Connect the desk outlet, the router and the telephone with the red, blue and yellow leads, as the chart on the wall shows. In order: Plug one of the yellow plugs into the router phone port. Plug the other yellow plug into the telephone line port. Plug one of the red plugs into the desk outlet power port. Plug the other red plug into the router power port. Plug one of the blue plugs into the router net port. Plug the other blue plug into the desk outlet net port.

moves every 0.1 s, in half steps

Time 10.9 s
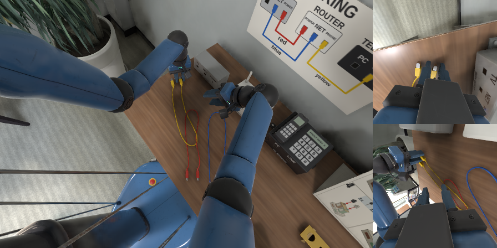C567 R514657343440570539559571462033e513601250 L485686385500600500597500524015e443611319

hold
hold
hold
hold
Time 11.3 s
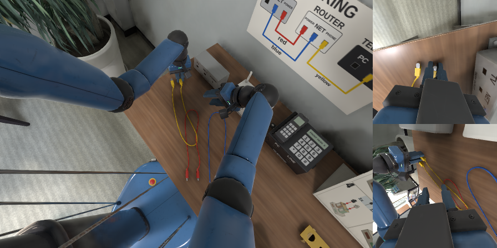C567 R514657343440570539559571462033e513601250 L485686385500600500597500524012e443611319

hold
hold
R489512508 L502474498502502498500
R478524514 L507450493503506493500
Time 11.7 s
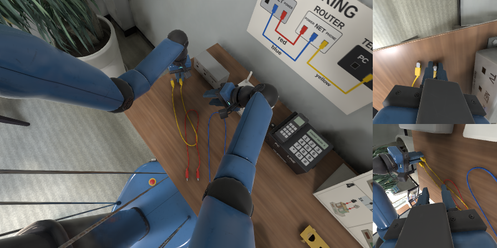C567 R513658344440570539559571462033e513601251 L485684385501600500597499524012e443611318

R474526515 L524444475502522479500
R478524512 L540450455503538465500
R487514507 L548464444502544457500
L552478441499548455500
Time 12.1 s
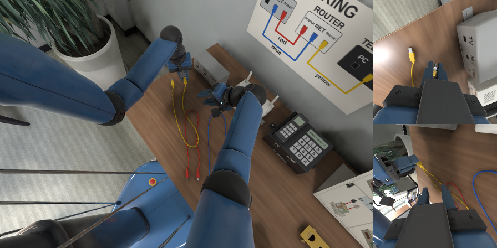C567 R508663347440570538559571462033e512599254 L492674377523597500597477500013e437615309

L553486439495548454500
L551488437491548453500
L549486437487548454500
L545486438484546458500
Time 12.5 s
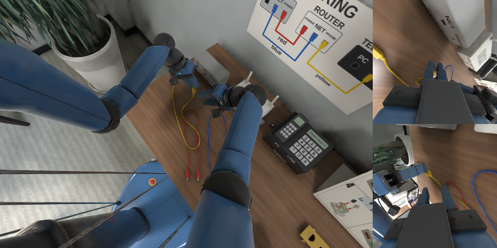C567 R509663347440570539559571462033e512599254 L504671363551584480578445470012e434616306

L537486448485536466500
L525490462487526476500
L513494481493516487500
hold
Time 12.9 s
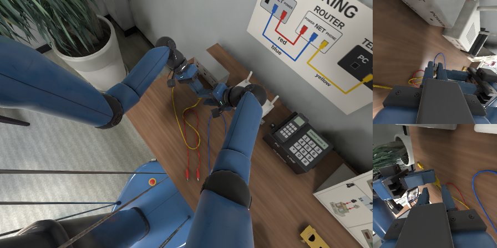C567 R509663347440570539559571462033e512599254 L509669355559571462559429461012e436615309

hold
hold
hold
hold
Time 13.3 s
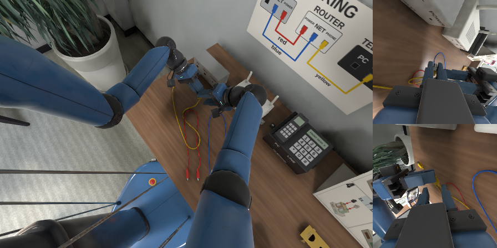C567 R509663347440570539559571462033e512599254 L509669355559571462559429461012e436615309

hold
hold
R498504502503496495500
R494510503509490492500
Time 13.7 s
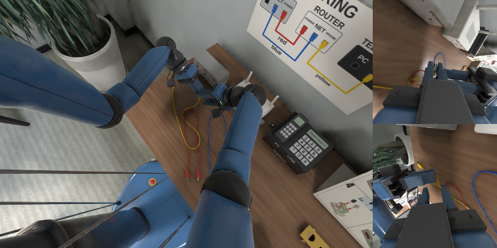C567 R509663347441571539561570463033e512599254 L509669355559571462559429461012e436615309

R491518506512482489500
R489524508516478489500
R488524511520478488500
R489522508520478488500
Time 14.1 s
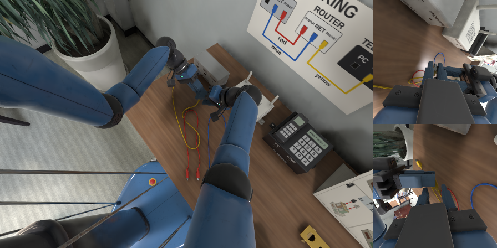C567 R506668349441571538570568481033e512597258 L509669355559571462559429461012e436615309

R493516505515484491500
R497510505509490494467
R498506502504494497500
R498502500502498500500
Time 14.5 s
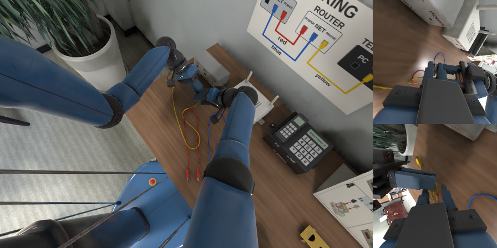C567 R505671350441571538575566493033e513594261 L509669355559571462559429461012e436615309

hold
hold
hold
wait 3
L500500498498500500521
